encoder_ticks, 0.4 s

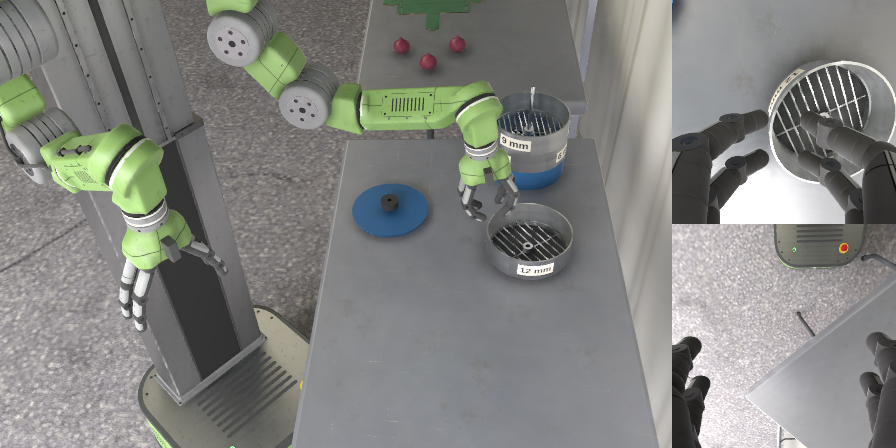R joints -3 -61 94 85 106 164 19, 343 -184 319, 0 0 -100, 0 100 0, 126, tips 18 -74 147, 18 74 147, -18 74 147, -18 -74 147. L joints 31 -3 31 70 141 109 -14, 452 441 118, 9 13 -99, 61 78 15, 24, tips 19 20 146, 18 -20 146, -18 -20 146, -18 20 146. Torso joints 816. Base. Camera 1097 -440 1132, -57 44 -69, 68 73 -10
2015,1356,3117,3014,3252,3912,2262,126,18,-74,147,18,74,147,-18,74,147,-18,-74,147,2403,2012,2397,2847,3658,3287,1883,24,19,20,146,18,-20,146,-18,-20,146,-18,20,146,816,0,0,2048

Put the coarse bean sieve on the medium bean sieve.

2015,1354,3117,3016,3253,3912,2262,126,18,-74,147,18,74,147,-18,74,147,-18,-74,147,2375,2043,2348,2809,3697,3217,1928,25,19,20,146,18,-21,146,-18,-20,146,-18,21,146,816,0,0,2048
